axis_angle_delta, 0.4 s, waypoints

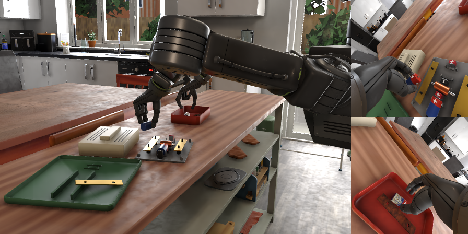R 708 -158 58, 1 0 -100, 88 48 1, 34, tips 13 16 105, 20 63 105, 5 63 105, -8 34 55, -18 33 50. L 542 235 90, 0 0 -100, -100 -4 0, 18, tips 11 -23 104, 19 -54 105, 5 -55 105, -8 -36 47, -18 -35 43. Camera -144 932 346, 62 -75 -23, -76 -64 1

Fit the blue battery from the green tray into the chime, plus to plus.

right position: 0.0 0.0 0.0; thumb: 0.0 0.0 0.0; index: 0.0 0.0 0.0; middle: 0.0 0.0 0.0; ring: 0.0 0.0 0.0; little: 0.0 0.0 0.0
left position: -0.4 -6.3 -1.8; rotation: -0.01 -0.01 1.00 19.8; gripper: 0.4; thumb: 0.2 -2.1 -0.7; index: -0.1 1.2 -0.4; middle: 0.0 1.0 -0.4; ring: 0.0 0.1 0.1; little: 0.1 0.1 0.1
